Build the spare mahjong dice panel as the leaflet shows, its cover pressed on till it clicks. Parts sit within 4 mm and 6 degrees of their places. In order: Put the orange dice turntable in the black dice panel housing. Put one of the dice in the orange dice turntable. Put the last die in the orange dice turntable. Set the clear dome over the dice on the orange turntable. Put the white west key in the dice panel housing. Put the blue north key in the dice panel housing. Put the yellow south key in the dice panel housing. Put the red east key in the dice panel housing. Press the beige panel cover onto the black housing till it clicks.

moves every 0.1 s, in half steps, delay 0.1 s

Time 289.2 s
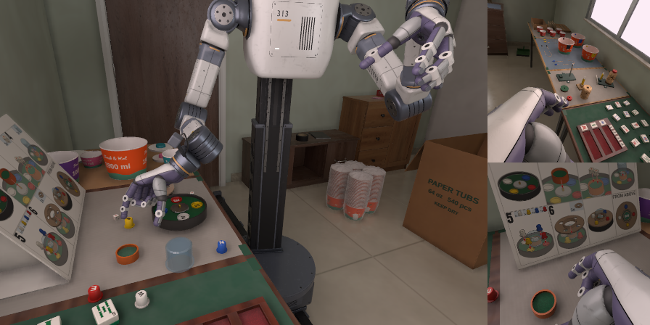C522 R442591386483581444404500529049t515503625i515589626m506544574r490540566l479539560e455555486 L560504370429567479467495594096t515512623i521394624m504394625r487393622l472396602e618530454

R485534473t500500499i500499499m500500501r500500501l500500501
R485536473i499500500
R488534476t500505500i500494500m500500499r500500499l501500500e500494475
R491530482t500503500i500499500m500500499r499500500
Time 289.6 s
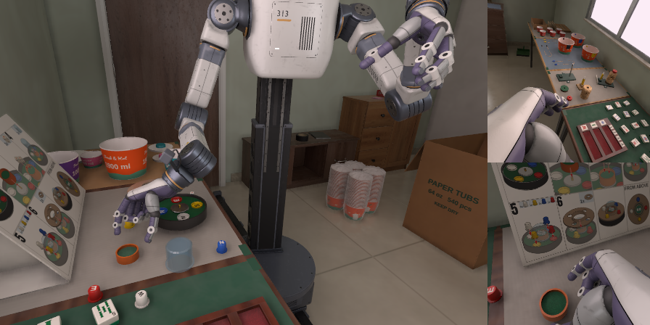C522 R439599380483581444404500529044t515505624i515586625m506544574r490540566l479539560e456555481 L560504370429567479467495594096t515512623i521394624m504394625r487393622l472396602e618530454

R493524487t500504500i500496500r500500499
R496520491t500501500i500502500m500500501r500500501
R499516494t500504500i500495500
R500512498t500505500i500495500
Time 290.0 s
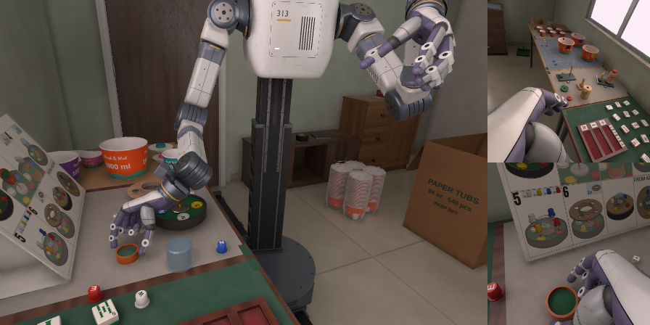C522 R438604377483581444404500529038t515509624i515582625m506544574r490540566l479539559e457554477 L560504370429567479467495594096t515512623i521394624m504394625r487393622l472396602e618530454

R500508500
Rt500504500i500495500
Rt500504500i500495500
Rt500504500i500495500
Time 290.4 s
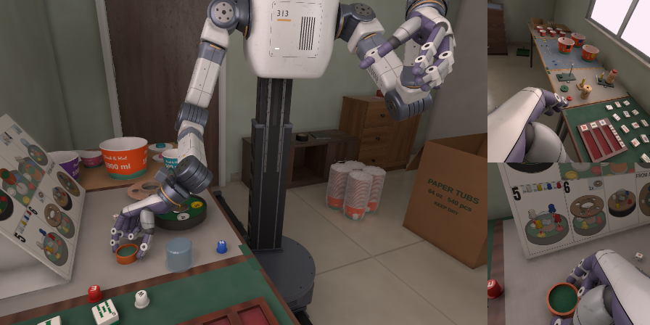C522 R438606377483581444404500529031t515514624i515577625m506544574r490540566l479539559e457554477 L560504370429567479467495594096t515512623i521394624m504394625r487393622l472396602e618530454

Rt500501500i500499500
Rt500505499i500495499m500500498r500500498l500500499
Rt501508499i501492499m500500497r500500497l500500497
Rm500500497r500500497
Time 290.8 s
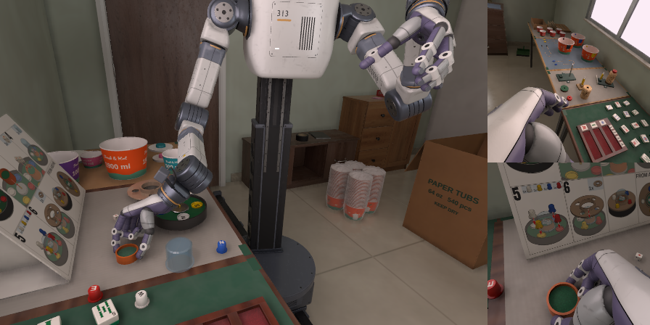C522 R438606377483581444404500529029t515515624i515575625m506544574r490540566l479539559e457554477 L560504370429567479467495594096t515512623i521394624m504394625r487393622l472396602e618530454

Rt501509499i501491498m500500497r500500497l501500497
Rm500500497r500500497
Rm500500497r500500497l501501498
R500496500i501492499m500500497r500500497l500500498
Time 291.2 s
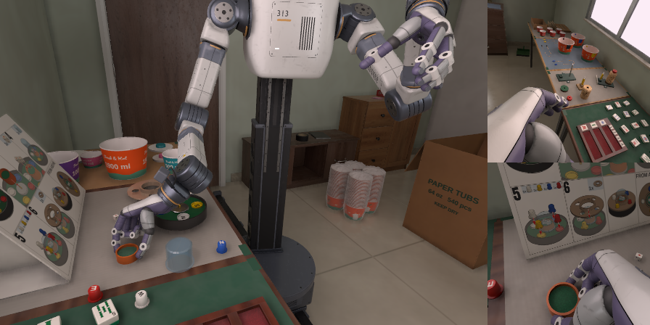C522 R438606377483581444404500529028t515516624i515574625m506544569r490540562l479539555e457554477 L560504370429567479467495594096t515512623i521394624m504394625r487393622l472396602e618530454

R501474504500496500500
R505452513500494500500m500500497r500501497l500500498
R515438535500488500500
R525438560500484500500t500509499m500500497l500501498e462500569
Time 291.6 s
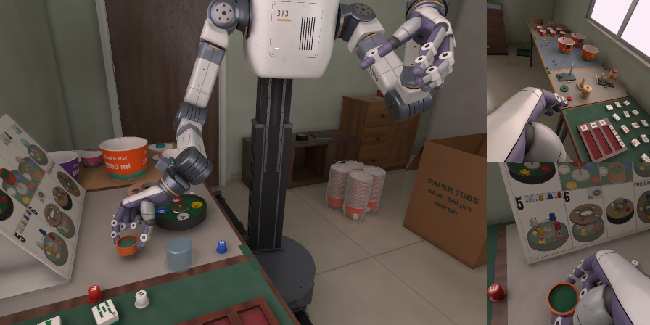C522 R438601378484581444404500527028t515516624i515574625m506544567r490540559l479539553e455554479 L560504370429567479467495594096t515512623i521394624m504394625r487393622l472396602e618530454

R533452582500480500500e458498587
R537474592500480500500m500501498r500501499l500501499e466496593
R540492595500480500500e470492596
R543500597502480500500e474484595
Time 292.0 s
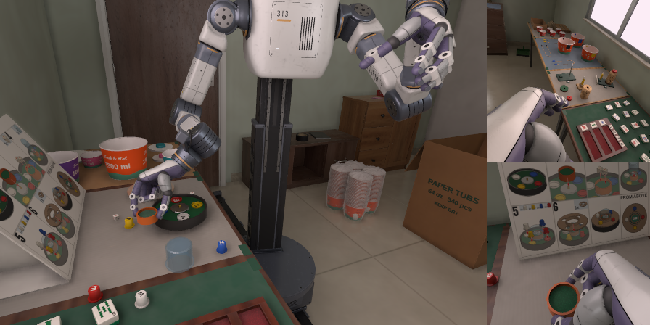C522 R446591395493581442401500512028t515516624i515574625m506544563r490541557l478541551e448554496 L560504370429567479467495594096t515512623i521394624m504394625r487393622l472396602e618530454

R543504597502480500500t501509499i500491499r499501499l500501500e474478593
R540506593500480500500e477474588
R532514577500484500500e481476571
R524518554500488500500
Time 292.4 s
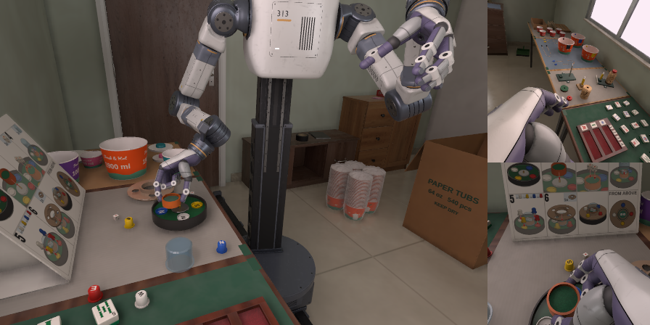C522 R455592415501582442400500498028t515516624i515574625m506545563r490542556l478542551e443550515 L560504370429567479467495594096t515512623i521394624m504394625r487393622l472396602e618530454

R513514528
hold
hold
hold
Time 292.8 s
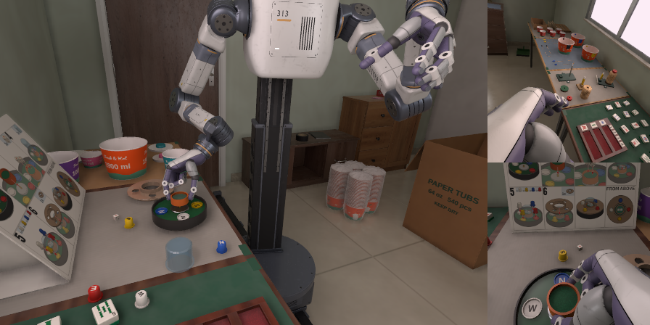C522 R457594420503582442400500494028t515516624i514574625m506545563r490542556l478542551e442547522 L560504370429567479467495594096t515512623i521394624m504394625r487393622l472396602e618530454

hold
R500504498500498500500
R499508494
R499510494
R500510498
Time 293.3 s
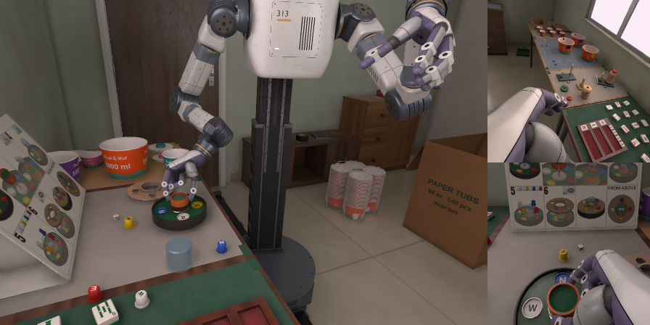C522 R457595420503582442400500494028t515516624i514574625m506545563r490542556l478542551e442547521 L560504370429567479467495594096t515512623i521394624m504394625r487393622l472396602e618530454

R500512500
R500512500
R500512500
R500510500
